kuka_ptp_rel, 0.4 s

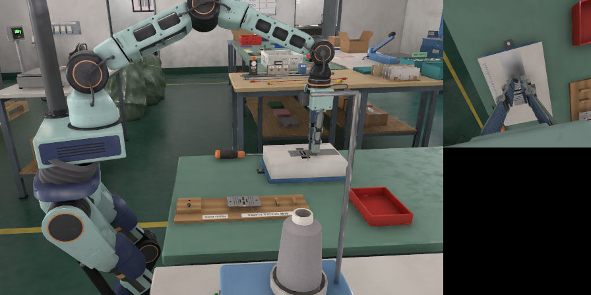R joints -2 62 -32 60 30 66 167, 661 -148 86, 0 0 -100, -25 -97 0, 17. Torso joints 361. Base. Camera 80 -1041 480, 28 89 -36, 95 -31 -2

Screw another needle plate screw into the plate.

PTP_REL {A1 3.24, A2 -10.15, A3 7.83, A4 12.71, A5 -9.23, A6 -5.64, A7 -35.62}
GRIP(17.9)
